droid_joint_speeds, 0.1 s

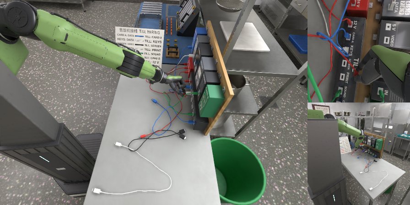R joints -40 65 73 -70 67, 95 -760 936, -70 -50 -51, 53 -84 9, 1, tips 11 34 125, 18 55 127, 6 45 63, -10 43 55. Torso joints 832. Base. Camera -481 -505 1628, 60 -9 -79, -11 -99 2

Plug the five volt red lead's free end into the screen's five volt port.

[0.11, -0.09, -0.10, 0.09, -0.09, 1.00, 0.000, 0.000, 0.000, 0.000, 0.000, 0.000, 0.000, 0.000, 0.000, 0.000, 0.000, 0.000, 0.101, 0.000, 0.000, 0.00]
